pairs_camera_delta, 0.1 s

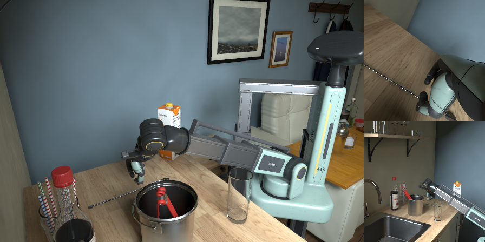R -155 200 846, -1 94 34, -55 -29 78, 9, tips 18 30 106, 18 64 107, 6 43 75, -10 41 66. Camera 534, 0 -93 -36

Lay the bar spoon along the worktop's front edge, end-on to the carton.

position x=-2 y=+10 z=+5 rotation rx=+0.8 ry=+0.7 rz=-0.1 grip=-1 thumb thumb_x=+0 thumb_y=-1 thumb_z=+0 index index_x=+0 index_y=+0 index_z=+0 middle middle_x=+0 middle_y=+0 middle_z=+0 ring ring_x=+0 ring_y=+0 ring_z=+0
